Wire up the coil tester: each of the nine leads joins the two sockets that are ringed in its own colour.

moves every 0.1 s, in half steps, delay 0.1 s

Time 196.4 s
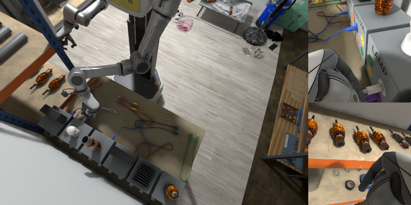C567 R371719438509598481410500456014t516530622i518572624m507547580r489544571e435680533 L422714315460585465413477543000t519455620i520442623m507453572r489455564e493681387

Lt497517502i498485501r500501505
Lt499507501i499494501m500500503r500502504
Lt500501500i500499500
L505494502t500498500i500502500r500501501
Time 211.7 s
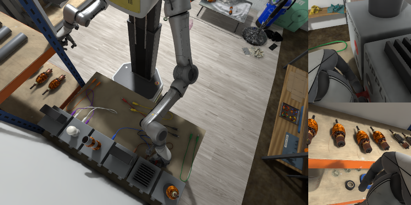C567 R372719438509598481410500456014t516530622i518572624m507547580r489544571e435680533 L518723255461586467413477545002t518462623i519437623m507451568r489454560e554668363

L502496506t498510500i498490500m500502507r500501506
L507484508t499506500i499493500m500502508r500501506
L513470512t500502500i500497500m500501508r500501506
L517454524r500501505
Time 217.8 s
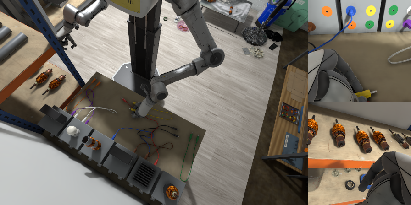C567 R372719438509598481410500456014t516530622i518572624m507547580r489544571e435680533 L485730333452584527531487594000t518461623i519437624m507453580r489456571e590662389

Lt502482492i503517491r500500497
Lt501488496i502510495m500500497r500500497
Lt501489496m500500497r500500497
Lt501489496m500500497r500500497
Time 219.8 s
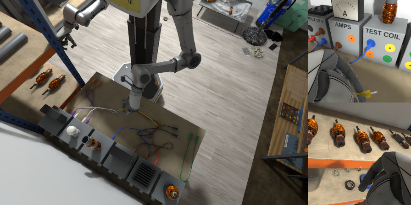C567 R372719438509598481410500456014t516530622i518572624m507547580r489544571e435680533 L470709326446584493474491596000t518460623i521439624m507451568r489454560e567682400

L428500483504440501500t502478489e344540504
L429510485508440504500t503478489e349526500
L428520487508442506500t502478489e373508477
L427528486508442506500t502478489i503521487e393494455
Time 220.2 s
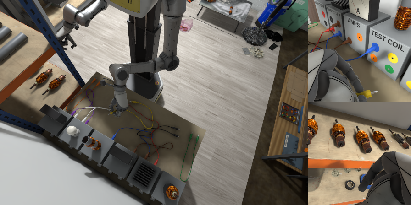C567 R371719438509598481410500456014t516530622i518572624m507547580r489544571e435680533 L456710321451584476438486577000t518459623i520439624m507451568r489454560e537691401

L431532480506444506500t502478489e394486459
L436534474505450509500t502478489
L444534469505464507500t503478489
L458534464503478503500t503478489
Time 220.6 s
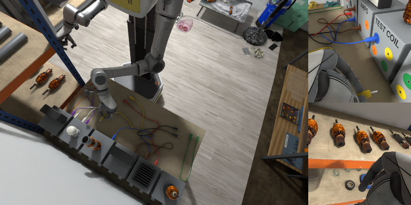C567 R371719438509598481410500456014t516530622i518572624m507547580r489544571e435680533 L442717316459583463415479548000t518460623i520439624m507451568r489454560e515689394

L473530467t503478489
L484522474t503478489
L493510487t503478489
L501502496t503478489
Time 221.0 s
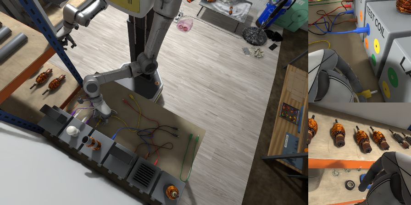C567 R371719438509598481410500456014t516530622i518572624m507547580r489544571e436680533 L437723310461583461412478542000t518460623i520439624m507451568r489454560e504686391

L503498501t502483492i503516491
Lt501488495i501511494m500500499r500499499
Lt501489496i502510495r500499500
Lt501489496
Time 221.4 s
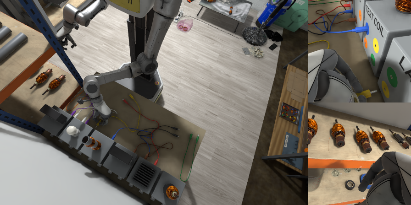C567 R371719438509598481410500456014t516530622i518572624m507547580r489544571e436680533 L437723309460583461412478543000t518460623i519439624m507451567r489453560e504686391

Lt501489495m500500501
L504498501t501489495
Lt501489495
Lt501489496
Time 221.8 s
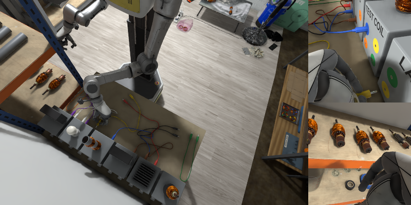C567 R371719438509598481410500456014t516530622i518572624m507547580r489544571e436680533 L437723309460583461412478543000t518460623i519439624m507451568r489453560e504686391

Lt501489496
Lt501489496
L499498498t501489495
L498496494504502501500t501489495
L497496491506504500500t500489495
L496496489506504498500t500489496
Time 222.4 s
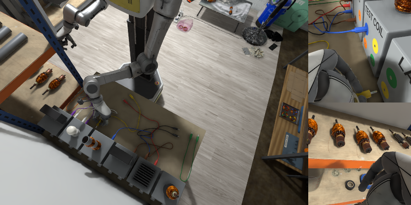C567 R371719438509598481410500456014t516530622i518572624m507547580r489544571e436680533 L437723309460584462412478543000t518460623i519439624m507451568r489453560e504686390

L497498491504502499500t500489496
L497498492t500489496
L498498494t500489495
L498496494t500489495e500494487
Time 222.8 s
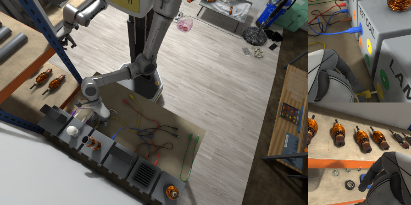C567 R371719438509598481410500456014t516530622i518572624m507547580r489544571e436680533 L436723307460585465413477544000t518460623i519439624m507451568r489453560e502684388

L498498494t500489495
L500498494t500489496
Lt500489496
Lt500489496
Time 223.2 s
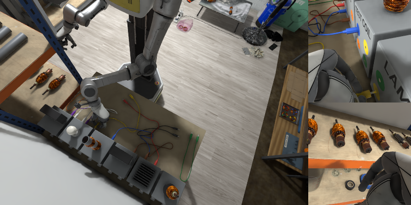C567 R371719438509598481410500456014t516530622i518572624m507547580r489544571e436680533 L435723305460585465413477544000t518460622i519439623m507451568r489453560e502684386

Lt500489496
Lt500489495
Lt500489495
L499498498t500486494i502513493
